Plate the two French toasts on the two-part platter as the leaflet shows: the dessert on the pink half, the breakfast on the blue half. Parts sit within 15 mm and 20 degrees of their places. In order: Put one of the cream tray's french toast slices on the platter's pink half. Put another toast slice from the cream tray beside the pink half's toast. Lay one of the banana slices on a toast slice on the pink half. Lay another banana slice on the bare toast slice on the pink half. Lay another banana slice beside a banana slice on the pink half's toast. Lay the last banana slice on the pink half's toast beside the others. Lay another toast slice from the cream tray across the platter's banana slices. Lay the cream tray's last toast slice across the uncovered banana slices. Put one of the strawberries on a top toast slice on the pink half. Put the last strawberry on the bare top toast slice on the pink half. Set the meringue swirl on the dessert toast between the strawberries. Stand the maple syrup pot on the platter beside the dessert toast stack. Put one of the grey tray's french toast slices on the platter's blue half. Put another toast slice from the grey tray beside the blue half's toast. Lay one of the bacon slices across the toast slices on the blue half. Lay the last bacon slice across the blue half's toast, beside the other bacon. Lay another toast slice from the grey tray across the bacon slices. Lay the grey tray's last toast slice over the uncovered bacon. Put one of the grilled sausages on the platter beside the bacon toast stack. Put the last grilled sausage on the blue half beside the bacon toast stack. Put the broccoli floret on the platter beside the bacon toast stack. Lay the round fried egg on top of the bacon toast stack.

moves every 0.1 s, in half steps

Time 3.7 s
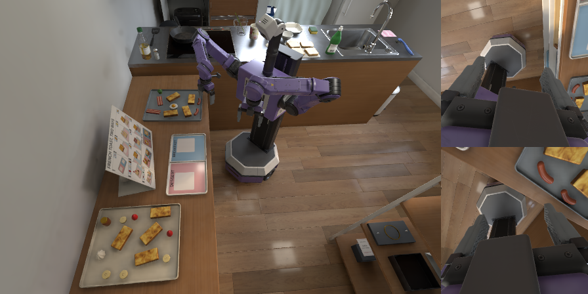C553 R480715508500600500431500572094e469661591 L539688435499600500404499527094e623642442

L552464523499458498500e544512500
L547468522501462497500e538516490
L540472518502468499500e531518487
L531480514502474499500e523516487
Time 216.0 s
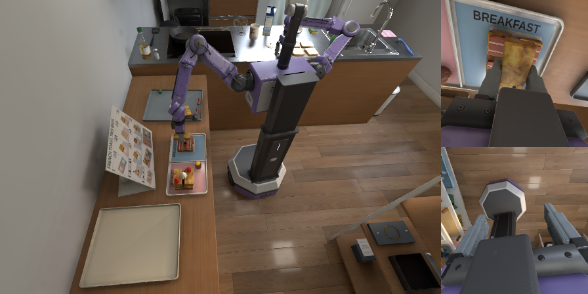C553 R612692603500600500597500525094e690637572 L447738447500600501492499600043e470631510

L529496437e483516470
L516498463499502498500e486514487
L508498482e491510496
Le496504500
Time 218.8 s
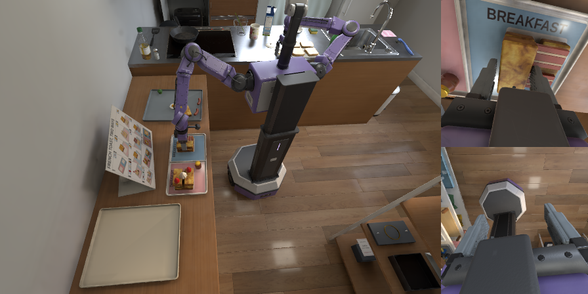C553 R612692603500600500597500525094e690637572 L449746441500600500493500600057e464638505

L500432523500510500500
L497442550500522500500
L495462576500534500505
L492486595500544500500e538472566
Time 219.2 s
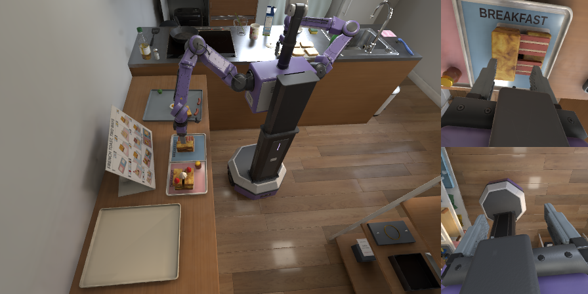C553 R612692603500600500597500525094e690637572 L449737447499600500503500600058e469632512

L491500602502548499500e538478566
L492508603502548499500
L493510605502548499500
L493512605500548500500
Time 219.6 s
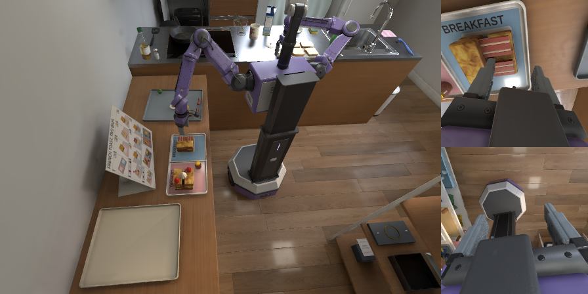C553 R612692603500600500597500525094e690637572 L448737464499600500530500595062e476629522

L493512605500548500500
L493512605500548500500e541488548
L493512605502550499500e540492546
L493512605502550499500e538494543
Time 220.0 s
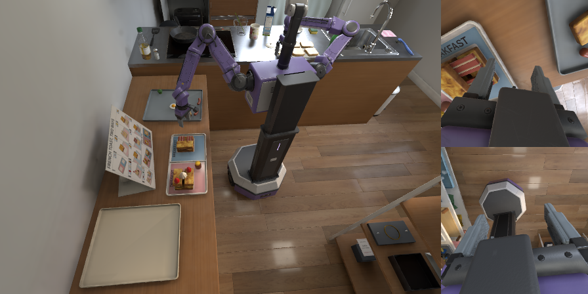C553 R612692603500600500597500525094e690637572 L446739481499600500555500584062e483626531

L493514605502548499500
L493512605500548500500
L493512605500548500500
L493512605500548500500e534500536
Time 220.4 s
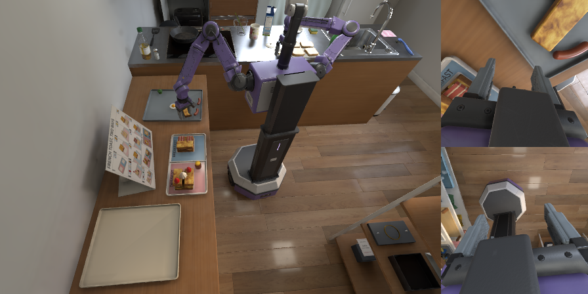C553 R612692603500600500597500525094e690637572 L445741498500600500576500566062e489626537

L492514603502548499500e529504534
L493522596502544499500
L493532585502540499500
L497538566502530499500
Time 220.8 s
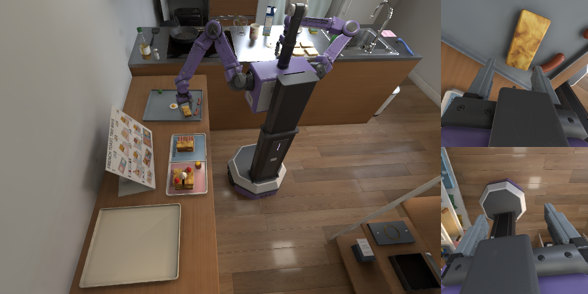C553 R612692603500600500597500525094e690637572 L444745514500600500590500544062e492627542

L497536548501522502500
L498526529501512502500
hold
hold
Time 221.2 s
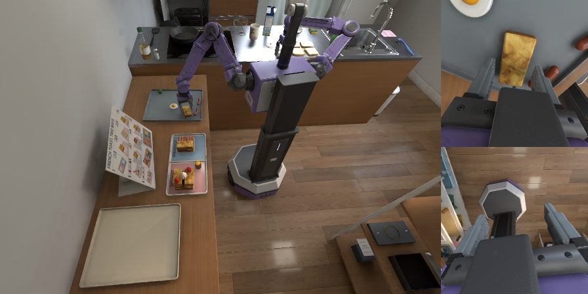C553 R612692603500600500597500525094e690637572 L444750521500600500594500535062e491629543

hold
hold
L500502500
L500506500500502500500
L500510500
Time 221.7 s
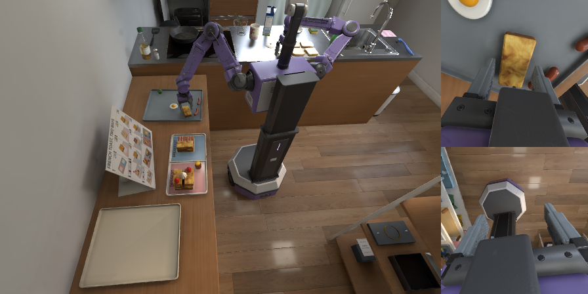C553 R612692603500600500597500525094e690637572 L444750521500600500594500535062e491629543

L500512500499504498500
L500512500
L500512500
L500512500500500500497
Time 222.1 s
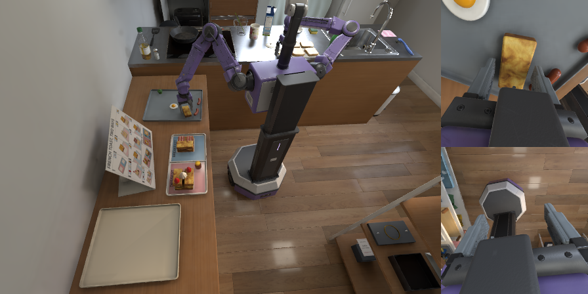C553 R612692603500600500597500525094e690637572 L444752521500600500594500533062e489630543

L500514500500500500496
L500514500
L500514500500500500497
L500512500e492508502
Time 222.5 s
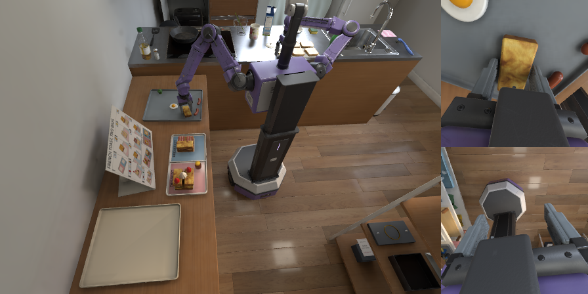C553 R612692603500600500597500525094e690637572 L444754521501600500594500534055e488631543

L500512500e492508502
L500510500e494508501
Le496504500
hold
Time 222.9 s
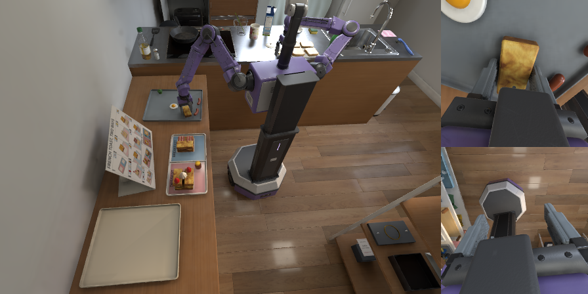C553 R612692603500600500597500525094e690637572 L444756521501600500594500534055e486632543

hold
L500500500500500500497
L500500500500500500496
hold
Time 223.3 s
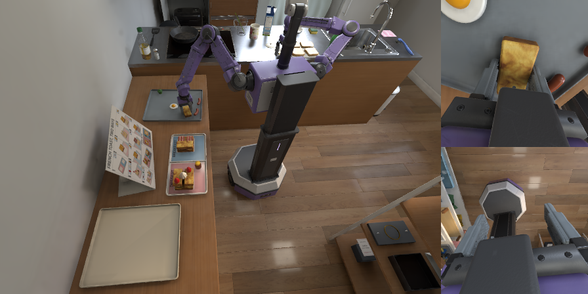C553 R612692603500600500597500525094e690637572 L444756521500600500594500534051e486632543

L500500500500500500497
hold
L500500500500500500497
hold
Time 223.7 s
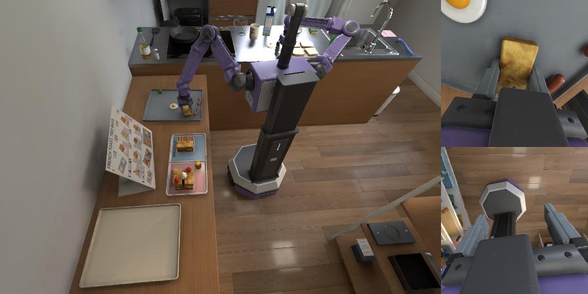C553 R612692603500600500597500525094e690637572 L444756521500600500594500534046e486632543

hold
hold
L500500500500500500497
L500500500500500500496
L500500500500500500508
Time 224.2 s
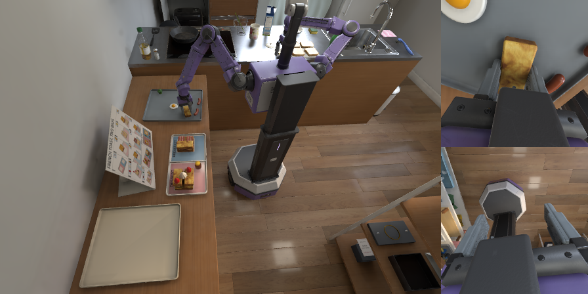C553 R612692603500600500597500525094e690637572 L444756521500600500594500533043e486632543

hold
L500500500500500500508
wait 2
L500484500
L501466497
L499442491501496502500
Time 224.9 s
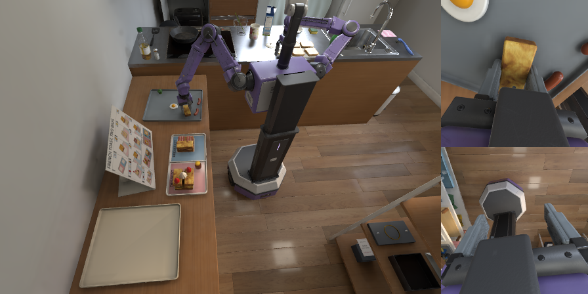C553 R612692603500600500597500525094e690637572 L443753521500600500594500533042e488631543

L502428480500490500500e547468501
L504432459500476500500e536472495
L506448439500464500500e517480490
L506466425500456500500e497488483
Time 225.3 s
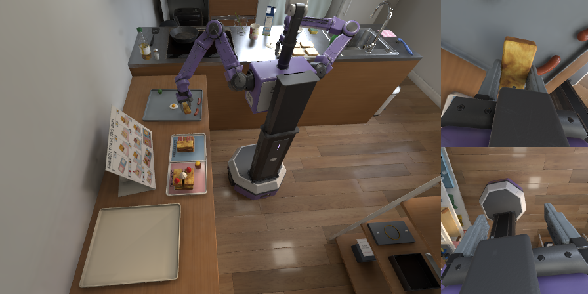C553 R612692603500600500597500525094e690637572 L444743514500600500589500546042e494626542

L506480418500454500500e485494478
L507488415500452500500e477498476
L509490414500452500500e473502476
L507490415500452500500
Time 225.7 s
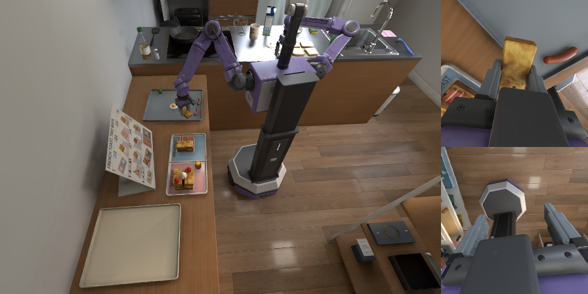C553 R612692603500600500597500525094e690637572 L445740500500600501573500568042e491625538

L507492415500452500500
L506492414500450500500
L506494414499450498500
L507492415499452498500
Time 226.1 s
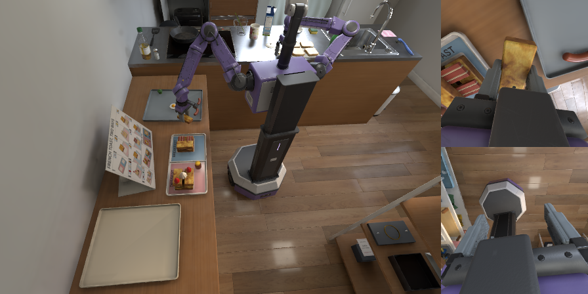C553 R612692603500600500597500525094e690637572 L446739486500600501551499586042e485626533

L507492415497452499500e465514472
L507492415498452501500e465514472
L507492415498452501500e464516470
L507492415500452500500e465516463
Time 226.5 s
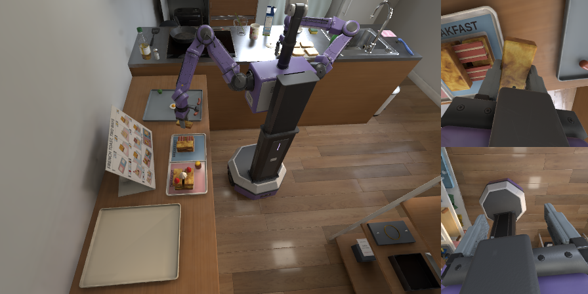C553 R612692603500600500597500525094e690637572 L447738473500600500527500596042e480628528

L507492415500452500500e465516460
L507494420500456500500
L506496430498460501500
L505500444498468501500
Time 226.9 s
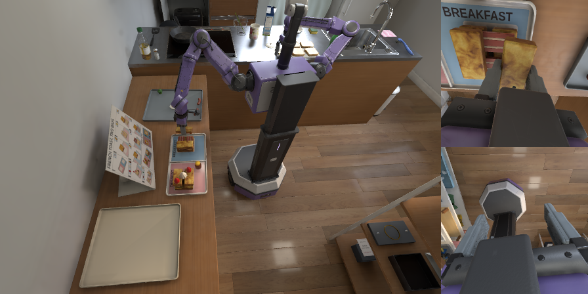C553 R612692603500600500597500525094e690637572 L448737460500600501502499600042e474630521

L504502459498476501500
L504504475500486500500
L502502487
hold
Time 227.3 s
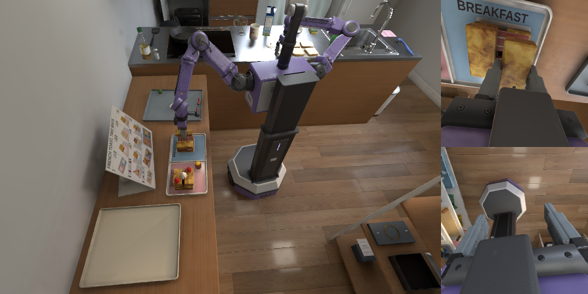C553 R612692603500600500597500525094e690637572 L448737456499600500494500600042e472631518

hold
hold
L500518500499498498500
L501534502
L501544502
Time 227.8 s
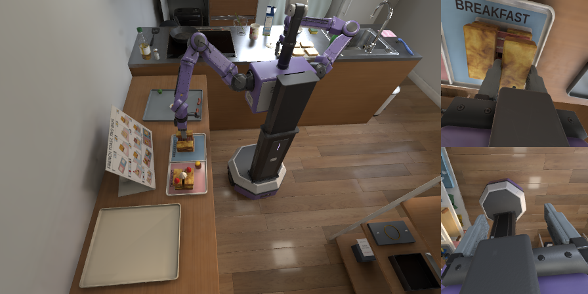C553 R612692603500600500597500525094e690637572 L448741456500600500493500600042e471632517

L500544500
L500538500498500501500
L501530502
L501520502
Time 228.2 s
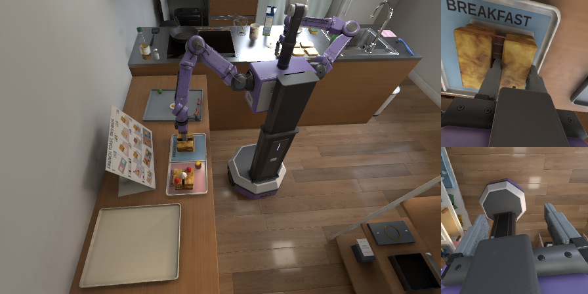C553 R612692603500600500597500525094e690637572 L448747456500600500493500600042e468635515

L500512500
L500506500
hold
hold
hold
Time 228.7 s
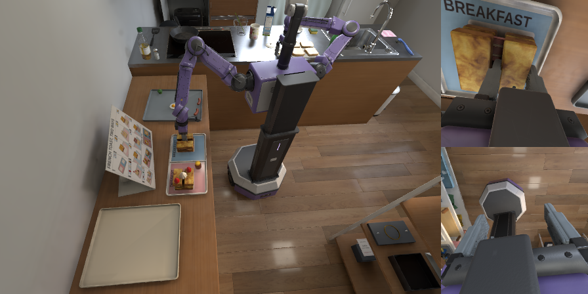C553 R612692603500600500597500525094e690637572 L448748456500600499493501600042e468635514

L500500500500500500510
L500500500500500500509
hold
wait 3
L502484499e503498510
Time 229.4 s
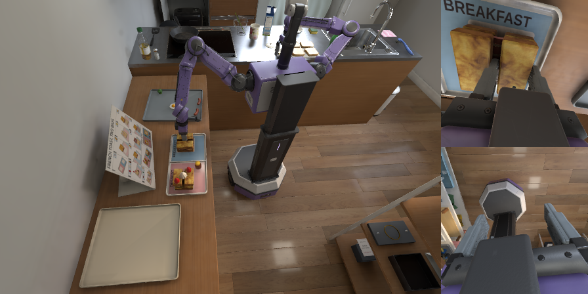C553 R612692603500600500597500525094e690637572 L448748456500600499493501600051e468635514

L501466502502500499500e510490517
L497444511e522480531
L492432526502504499533e536474542
L481444559500508500500e544474558
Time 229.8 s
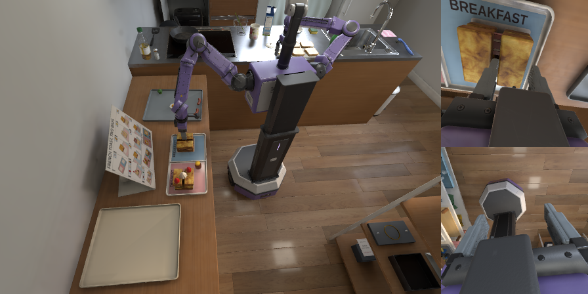C553 R612692603500600500597500525094e690637572 L448741457500600500493500600053e471632518

L470466593500514500500e548478567
L468492622500518500500e548486572
L473508633500520500500e548490572
L485516640502520499500e553492569
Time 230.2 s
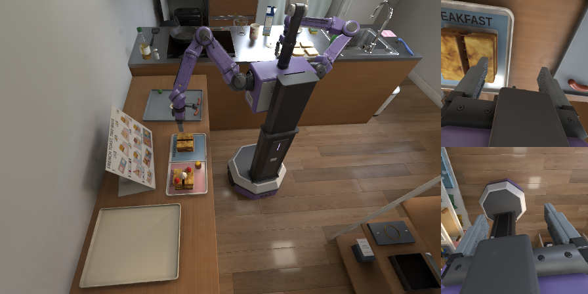C553 R612692603500600500597500525094e690637572 L443737474500600500502500600084e479630530

L502520640502520499500e558492566
L520520640502522499500e565492562
L536520636500522500500e573490559
L552520631500522500500e579488554
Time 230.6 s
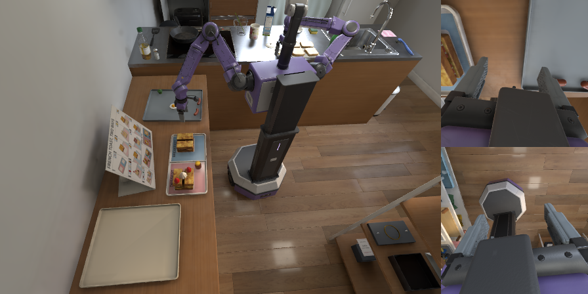C553 R612692603500600500597500525094e690637572 L445740497500600500514500599084e489628541

L563522623502520499500e580488547
L567530605502518499500e567492536
L562540584502514499500e546498524
L548544560502510499500e521502513
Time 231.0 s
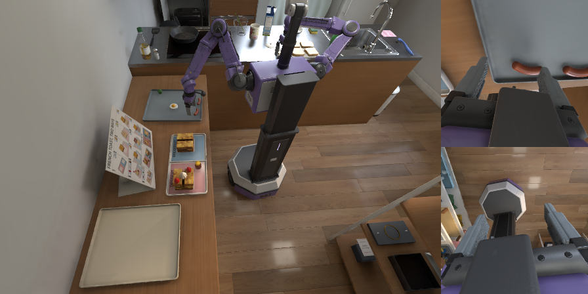C553 R612692603500600500597500525094e690637572 L455745515500600499524501597084e500627548

L535540540502506499500e504506507
L520528523e498504504
hold
hold
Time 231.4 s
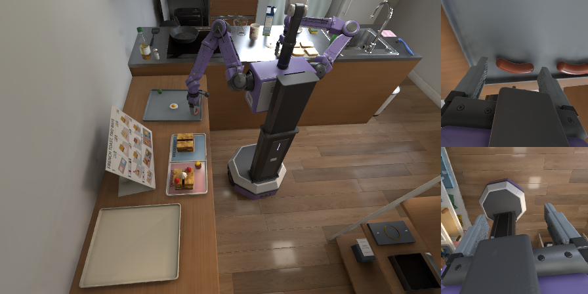C553 R612692603500600500597500525094e690637572 L459750520500600500527500596084e501628549

hold
hold
hold
L500502500
L500506500501500502500
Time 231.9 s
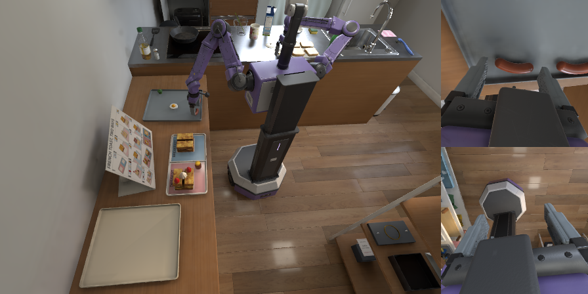C553 R612692603500600500597500525094e690637572 L460751521501600500527500596084e501628549

L498510501
L499514498
L497514499500500500497
L499514498
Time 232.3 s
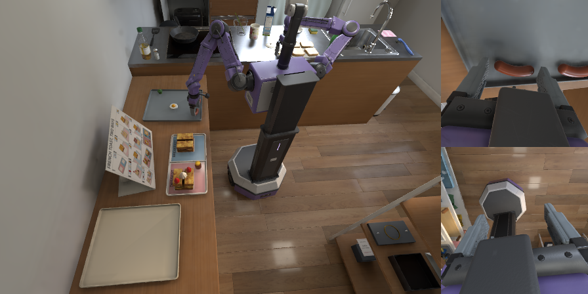C553 R612692603500600500597500525094e690637572 L459753521500600500527500596081e499629548

L500514500500500500497
L500514500
L500514500
L500514500
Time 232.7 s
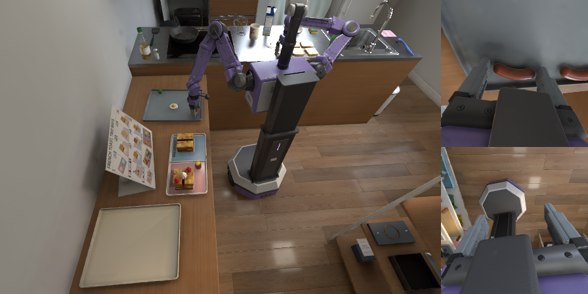C553 R612692603500600500597500525094e690637572 L459755521500600500527500596078e497630548

L500512500
hold
L500502500500500500497
L500500500
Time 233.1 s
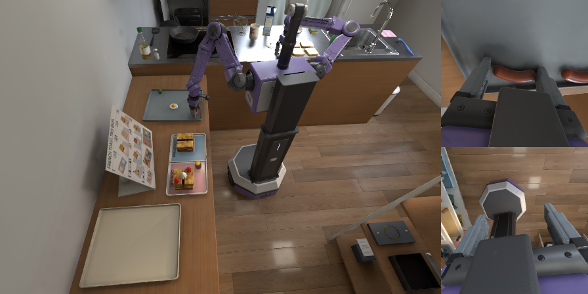C553 R612692603500600500597500525094e690637572 L459756521500600500527500596075e495630548

L500500500500500500497
hold
L500500500500500500497
hold
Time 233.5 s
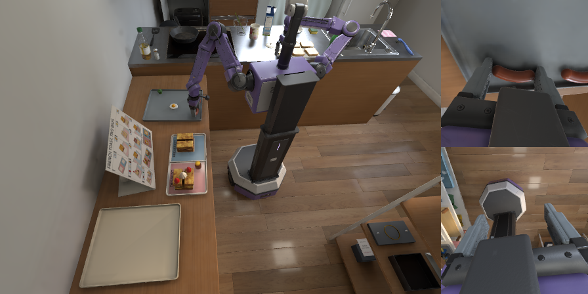C553 R612692603500600500597500525094e690637572 L459756521500600500527500596070e495630548

L500500500500500500497
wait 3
L500482500
L499464498498498501500
L496442493498492501500e552478507
